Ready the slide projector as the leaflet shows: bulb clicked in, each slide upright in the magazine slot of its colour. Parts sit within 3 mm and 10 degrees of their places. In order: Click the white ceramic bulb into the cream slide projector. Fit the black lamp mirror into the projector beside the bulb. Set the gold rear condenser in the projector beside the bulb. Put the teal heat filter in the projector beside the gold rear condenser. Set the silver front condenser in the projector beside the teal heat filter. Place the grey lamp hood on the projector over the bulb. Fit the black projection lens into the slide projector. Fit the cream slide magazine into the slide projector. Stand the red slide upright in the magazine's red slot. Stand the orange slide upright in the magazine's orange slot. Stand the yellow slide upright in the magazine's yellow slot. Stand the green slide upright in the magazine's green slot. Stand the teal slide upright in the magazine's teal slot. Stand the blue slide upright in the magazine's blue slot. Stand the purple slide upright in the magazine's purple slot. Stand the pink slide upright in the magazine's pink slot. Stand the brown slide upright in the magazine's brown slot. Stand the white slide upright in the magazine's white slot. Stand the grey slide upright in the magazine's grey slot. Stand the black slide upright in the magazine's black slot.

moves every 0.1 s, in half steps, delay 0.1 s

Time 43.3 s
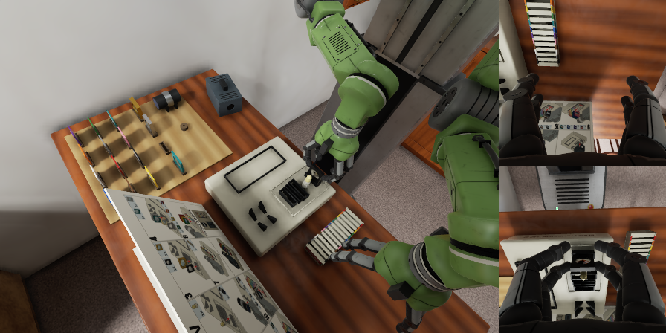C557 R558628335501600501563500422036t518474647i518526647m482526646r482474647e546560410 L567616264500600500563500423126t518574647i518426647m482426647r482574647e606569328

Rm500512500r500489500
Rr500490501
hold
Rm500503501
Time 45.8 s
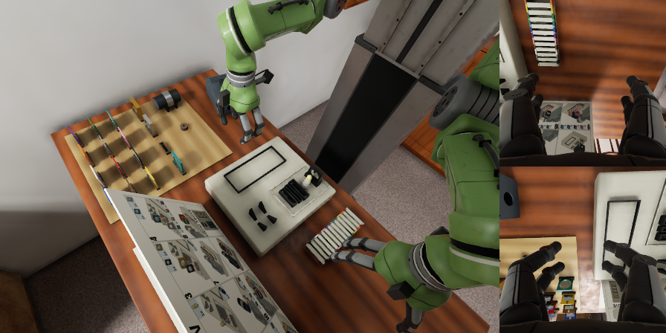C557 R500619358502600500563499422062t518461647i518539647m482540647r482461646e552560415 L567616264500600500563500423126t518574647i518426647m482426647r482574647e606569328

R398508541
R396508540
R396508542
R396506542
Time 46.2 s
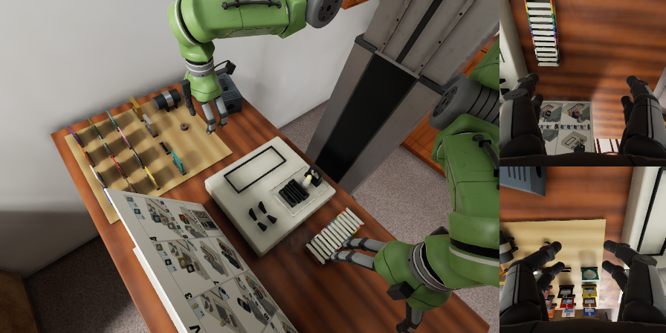C557 R478621367502600500563499422062t518461647i518539647m482540647r482461646e544561408 L566616264500600500563500423126t518574647i518426647m482426647r482574647e606569328

R398506543
R398508541
R398508541499500504500
R396508542
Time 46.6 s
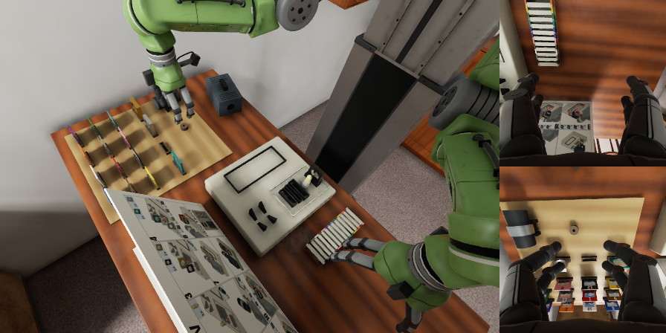C557 R456623375502600500563499422062t518461647i518539647m482540647r482461646e529561402 L566616264500600500563500423126t518574647i518426647m482426647r482574647e606569328

R398510543
R398510541
R403510538
R413510533
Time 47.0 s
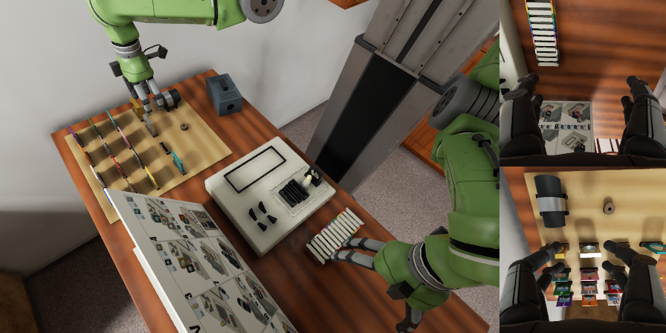C557 R434626384501600500563499422062t518461647i518539647m482540647r482461646e511558401 L566616264500600500563500423126t518574647i518426647m482426647r482574647e606569328

R432510526
R450510521
R467512513
R481510507
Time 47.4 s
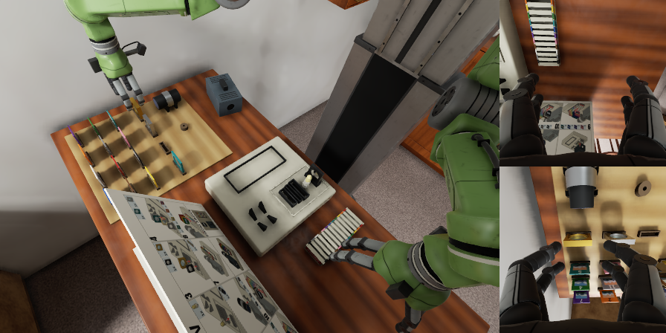C557 R420629390501600500563499422062t518461647i518539647m482540647r482461646e495551401 L566616264500600500563500423126t518574647i518426647m482426647r482574647e606569328

R491506502
R498504499
hold
hold
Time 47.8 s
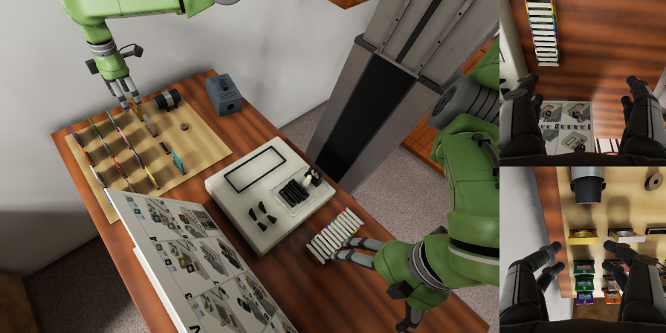C557 R418630390501600500563500422062t518461647i518539647m482540647r482461646e492550401 L566616264500600500563500423126t518574647i518426647m482426647r482574647e606569328

R502498501
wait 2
R502506499
R502514499
R502524499
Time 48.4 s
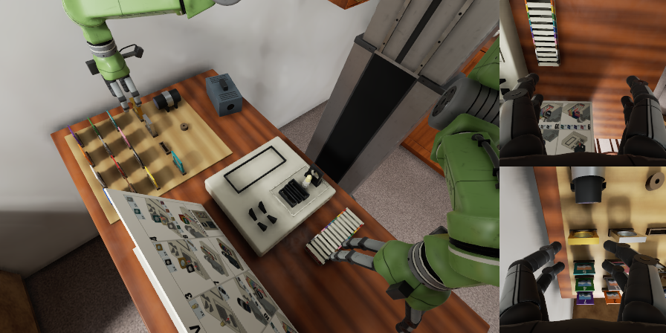C557 R418631390500600500563500422062t518461647i518539647m482540647r482461646e492550401 L566616264500600500563500423126t518574647i518426647m482426647r482574647e606569328

R502528499
R504526499
R502516501
R502508501
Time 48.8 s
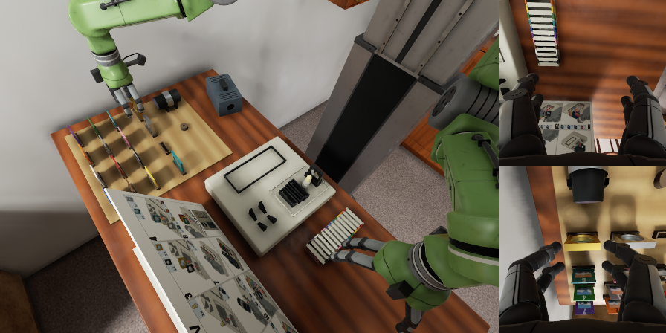C557 R418637390501600500563500422062t518461647i518539647m482540647r482461646e490550401 L566616264500600500563500423126t518574647i518426647m482426647r482574647e606569328

R502502501
hold
hold
hold
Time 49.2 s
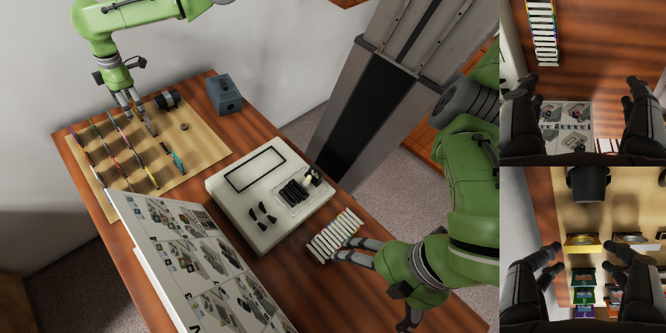C557 R418639390500600500563500422062t518461647i518539647m482540647r482461646e490550401 L566616264500600500563500423126t518574647i518426647m482426647r482574647e606569328

hold
Rt500503500i500497500m500497500r500503500
Rt500505500i500495500m500495500r500505500
Rt500505500
Rt500501500i500499500m500499500r500501500
Rt500505499i500493499m500493499r500506500
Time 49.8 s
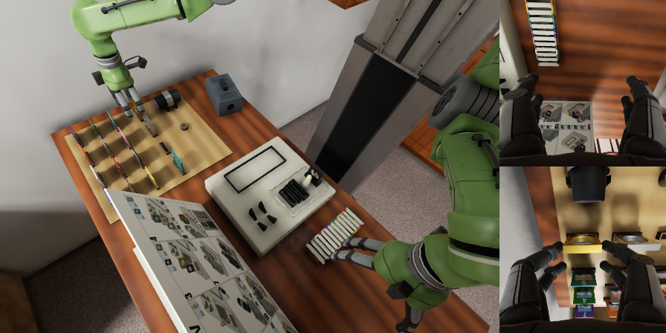C557 R418639390500600500563500422054t518465647i518535647m482536647r482465646e490550401 L566616264500600500563500423126t518574647i518426647m482426647r482574647e606569328

Rt500502500i500498500m500497500r500502500
Rt500504499i500494499m500494499r500505499
Rt500507498i500490498m500491498r500509498
R502496501
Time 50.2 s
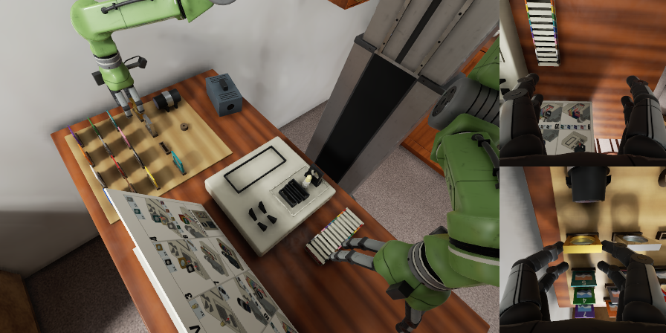C557 R418639390500600500563500422051t518467647i518534646m482531646r482469646e490550401 L566616264500600500563500423126t518574647i518426647m482426647r482574647e606569328

R502490501t500507499
R502478501t500505499i500493499m500500501r500500501
R504460499t500504500i500494499m500503501r500497501
R509444497t500503500i500495500m500505501r500495501
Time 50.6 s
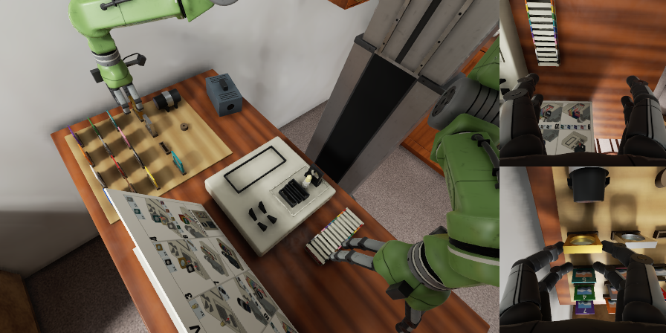C557 R418636390500600500563500422050t518467646i518533646m482525645r482475645e491550401 L566616264500600500563500423126t518574647i518426647m482426647r482574647e606569328

R525434487i500496500
R545432476502500501500t500503500i500497500m500504501r500496501
R567442464t500502500
R585458452502500501500e574526491
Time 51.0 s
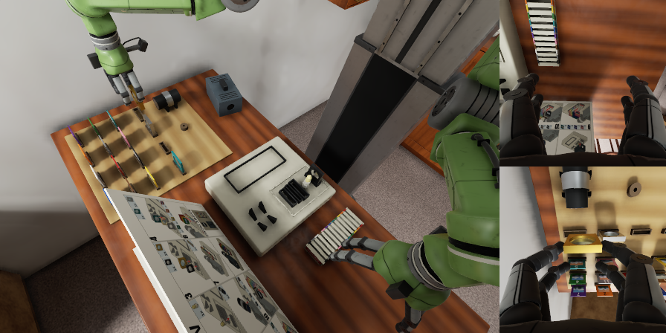C557 R424622387499600501563501422051t518467647i518534647m482529646r482471646e499552401 L566616264500600500563500423126t518574647i518426647m482426647r482574647e606569328

R597472448i500497500m500501500r500499500e578528492
R600482446502500499500m500501500r500499500e576522496
R600490444 Le499502498
R600494444502500499500m500501500r500499500
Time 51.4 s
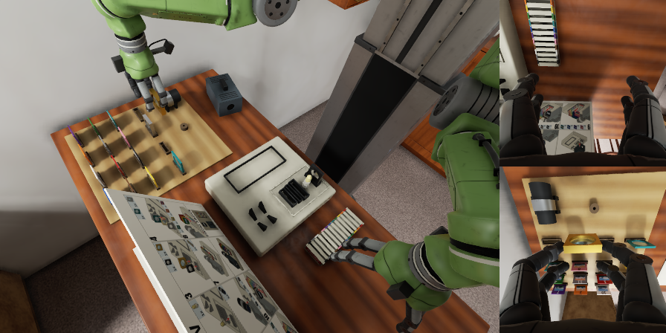C557 R445616375497600502563504422051t518467647i518534647m482531647r482469646e517558399 L567616264500600500563500423126t518574647i518426647m482426647r482574647e606568328

R600496444
R598498446
R600500446501500498500
R600500444502500501500i500498500
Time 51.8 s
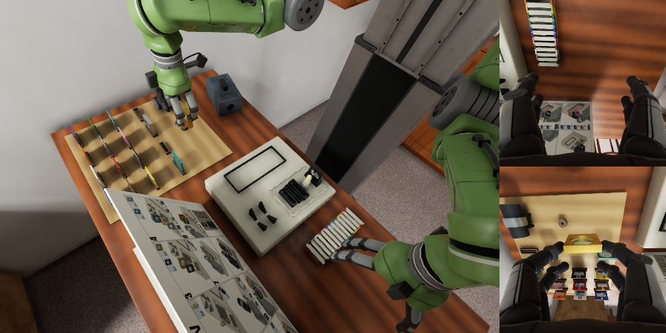C557 R466615363497600504563505422051t518467647i518534647m482531647r482469646e532560401 L566616264500600500563500423126t518574647i518426647m482426647r482574647e606569328

R600500444
R600502444501500498500i500498499
R600502444501500498500
R600504446502500499500
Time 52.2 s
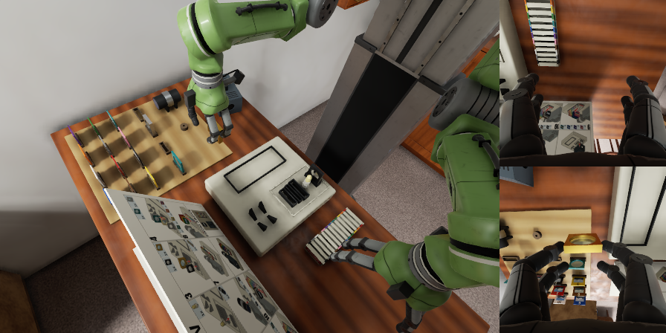C557 R487616351495600505563507422052t518467647i518534647m482531647r482469646e541560404 L566616264500600500563500423126t518574647i518426647m482426647r482574647e606569328

R601504447
R600504444500500500500
R600504444500500500500
R600504444
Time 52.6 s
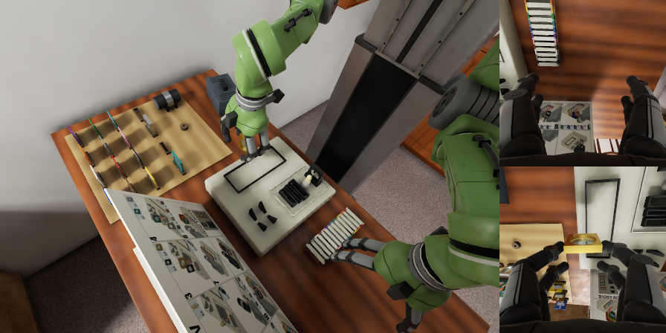C557 R511616337494600507563510423052t518467647i518535647m482531647r482469646e544558404 L566616264500600500563500423126t518574647i518426647m482426647r482574647e606569328

R600506446501500498500
R600506446502500499500
R592508450e505502462 Le500498500
R580510457500500500500
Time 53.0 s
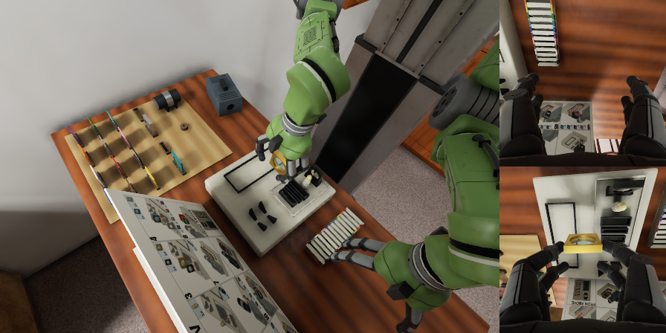C557 R529617327493599509563511423052t518467647i518535647m482531647r482469646e544557399 L566616264500600500563500423126t518574647i518426647m482426647r482574647e606569328

R562512468
R544512478
R527512487
R514510496
